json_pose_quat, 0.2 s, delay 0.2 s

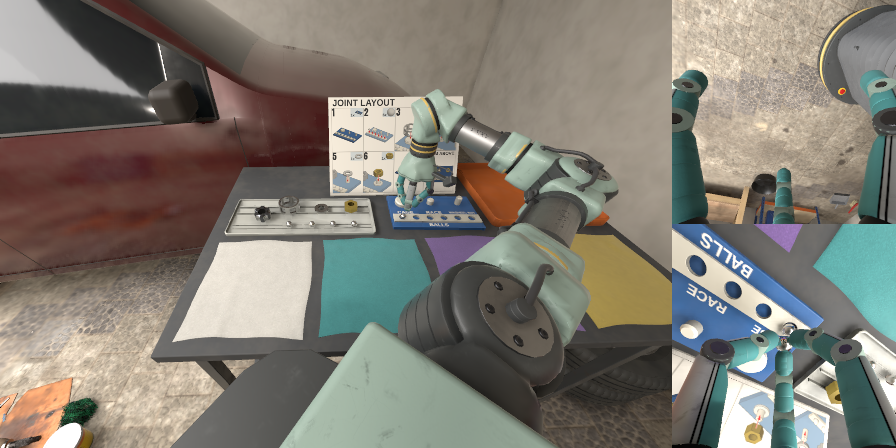R 252 -623 71, 0 0 -100, 72 70 0, 12, tips 0 -15 146, 13 7 147, -11 6 146. L 336 391 171, 0 0 -100, 0 -100 0, 142, tips 0 82 147, 71 -41 147, -71 -41 147. Base. Head -52 42. Camera 74 -67 488, 46 -58 -67, -79 -62 0
{"right": {"position": [0.252, -0.623, 0.071], "rotation": [0.000, -0.388, -0.922, 0.000], "gripper": 0.012, "thumb": [0.000, -0.015, 0.146], "index": [0.013, 0.007, 0.147], "middle": [-0.011, 0.006, 0.146]}, "left": {"position": [0.336, 0.391, 0.171], "rotation": [0.000, 1.000, 0.000, -0.001], "gripper": 0.142, "thumb": [0.000, 0.082, 0.147], "index": [0.071, -0.041, 0.147], "middle": [-0.071, -0.041, 0.147]}, "base": [0.000, 0.000, 0.000], "head": [-0.906, 0.733]}

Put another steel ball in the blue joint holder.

{"right": {"position": [0.229, -0.644, 0.045], "rotation": [0.001, -0.425, -0.905, -0.001], "gripper": 0.000, "thumb": [0.000, -0.009, 0.144], "index": [0.005, 0.002, 0.143], "middle": [-0.005, 0.003, 0.142]}, "left": {"rotation": [0.001, 1.000, 0.000, 0.000]}}
